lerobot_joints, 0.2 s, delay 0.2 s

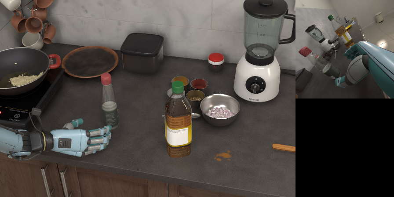R joints 42 -6 21 126 70 -54 39, 562 -508 936, 53 -77 -35, -82 -57 0, 89, tips 18 4 148, 25 112 150, 5 109 149, -14 110 145, -33 111 128. Camera -629 -103 2005, 70 -36 -61, -49 -87 -4
{"j1.pos": 41.7, "j2.pos": -6.1, "j3.pos": 21.1, "j4.pos": 125.8, "j5.pos": 70.0, "j6.pos": -54.3, "j7.pos": 39.1, "grip.pos": 78, "thumb_x.pos": 17.9, "thumb_y.pos": 3.6, "thumb_z.pos": 148.0, "index_x.pos": 24.6, "index_y.pos": 111.6, "index_z.pos": 149.5, "middle_x.pos": 4.9, "middle_y.pos": 108.6, "middle_z.pos": 149.3, "ring_x.pos": -14.5, "ring_y.pos": 109.8, "ring_z.pos": 144.5, "little_x.pos": -33.0, "little_y.pos": 111.1, "little_z.pos": 128.1}

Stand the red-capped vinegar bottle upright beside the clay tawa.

{"j1.pos": 42.1, "j2.pos": -3.9, "j3.pos": 20.2, "j4.pos": 126.0, "j5.pos": 67.7, "j6.pos": -54.1, "j7.pos": 41.3, "grip.pos": 77, "thumb_x.pos": 17.9, "thumb_y.pos": 2.8, "thumb_z.pos": 148.8, "index_x.pos": 24.6, "index_y.pos": 108.1, "index_z.pos": 149.6, "middle_x.pos": 4.9, "middle_y.pos": 108.6, "middle_z.pos": 148.3, "ring_x.pos": -14.6, "ring_y.pos": 110.3, "ring_z.pos": 144.5, "little_x.pos": -33.0, "little_y.pos": 111.0, "little_z.pos": 128.6}
